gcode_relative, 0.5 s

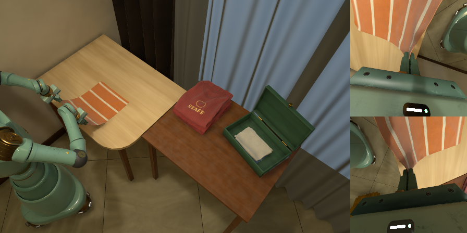R 424 -140 137, 31 1 -95, 95 0 31, 2. L 423 116 136, 30 0 -95, -95 0 -30, 2. Base. Camera 98 -1123 1615, 41 34 -84, 66 -75 2

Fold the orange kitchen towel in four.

T1 G91 G1 X19.3 Y-0.1 Z48.6 A0.0 B11.8 C-0.2 S0.0
T2 G91 G1 X19.5 Y-0.1 Z49.1 A-0.3 B12.0 C-0.4 S0.0
